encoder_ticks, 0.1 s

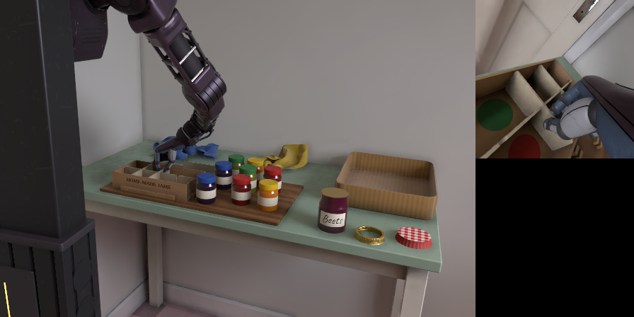R joints 39 20 -61 48 98 -63 -99, 443 -51 854, -5 13 -99, -19 97 13, 0, tips 13 35 104, 16 46 105, 4 43 104, -8 32 50, -17 32 46. Torso joints 862. Base. Camera -751 -594 1315, 92 24 -30, 26 -97 3
2487,2270,1359,2591,3168,1328,926,0,13,35,104,16,46,105,4,43,104,-8,32,50,-17,32,46,862,0,0,2048

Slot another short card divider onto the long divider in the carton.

2486,2266,1359,2583,3168,1330,919,0,17,62,90,16,32,99,4,31,97,-8,32,49,-17,33,46,862,0,0,2048
